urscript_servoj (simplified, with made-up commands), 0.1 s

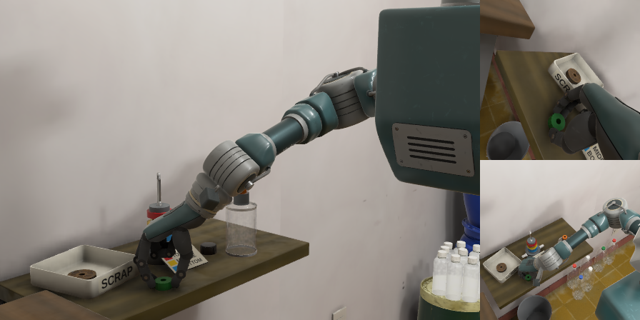R joints 77 10 -106 100 -145 57 -109, 470 178 16, 3 1 -100, 78 62 3, 23, tips 15 30 123, 24 67 125, 7 68 125, -10 40 64, -21 39 58. Torso joints 731. Base. Camera -334 798 412, 70 -69 -19, -70 -71 0
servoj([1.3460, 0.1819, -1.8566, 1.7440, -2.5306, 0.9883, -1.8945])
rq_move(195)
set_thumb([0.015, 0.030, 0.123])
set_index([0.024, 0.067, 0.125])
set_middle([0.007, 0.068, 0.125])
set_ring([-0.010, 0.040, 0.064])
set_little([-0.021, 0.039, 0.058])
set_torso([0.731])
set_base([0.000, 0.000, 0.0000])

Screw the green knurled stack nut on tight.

rq_move(235)
set_thumb([0.016, 0.043, 0.120])
set_index([0.023, 0.060, 0.123])
set_middle([0.006, 0.060, 0.123])
set_ring([-0.010, 0.040, 0.061])
set_little([-0.021, 0.039, 0.056])
set_base([0.000, 0.000, 0.0003])
